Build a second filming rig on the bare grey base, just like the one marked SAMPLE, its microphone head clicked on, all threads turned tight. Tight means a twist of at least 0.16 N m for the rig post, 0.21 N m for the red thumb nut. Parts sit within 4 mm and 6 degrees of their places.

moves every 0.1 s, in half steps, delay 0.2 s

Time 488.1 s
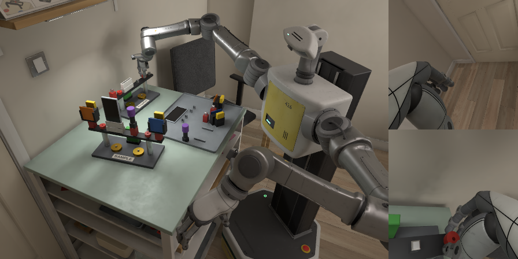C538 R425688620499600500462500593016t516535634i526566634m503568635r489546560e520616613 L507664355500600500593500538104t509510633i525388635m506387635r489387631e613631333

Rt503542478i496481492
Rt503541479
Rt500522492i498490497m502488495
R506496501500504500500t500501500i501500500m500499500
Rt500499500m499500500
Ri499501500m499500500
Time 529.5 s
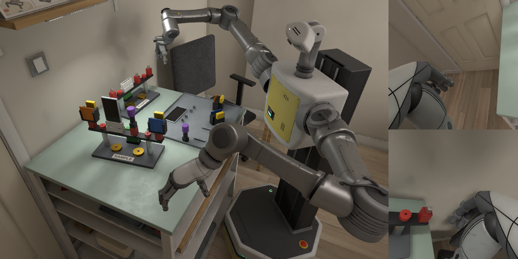C538 R458665620498600501468499595063t512511634i526590636m507590635r489543571e546611635 L494663381500600500597500525104t509510633i525388635m506387635r489387631e596631345

R587514461500574496500e475488484
R588518460498572495500e478492486
R588522460497572496500e483488486
R587524461499574497500e490478485
R587526461499574497500e494482490
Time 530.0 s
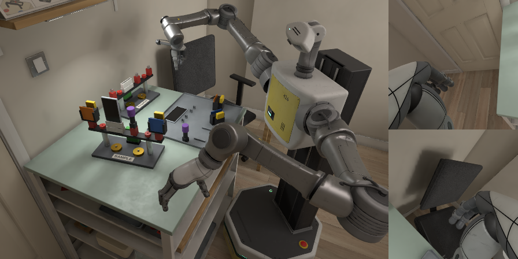C538 R481669609499600501533500594063t512511634i525590636m507590635r489543571e542609633 L494664381500600500597500525104t509510633i525388635m506387635r489387631e596631345

R590528460497574496500e502500501
R590532460497574496500e509512509
R589536462497574496500
R589538462496574498500
R587540461496574498500
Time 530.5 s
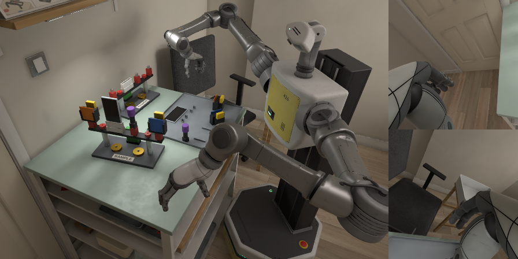C538 R504677599499600501585500553063t512511634i525590636m507590635r489543571e545609634 L494664381500600500597500525104t509510633i525388635m506387635r489387631e596631345

R590542460496574498500
R589544462496572498500
R584546464496570498500
R576544466498564499500e564524524
R560534474498550499500e553514515
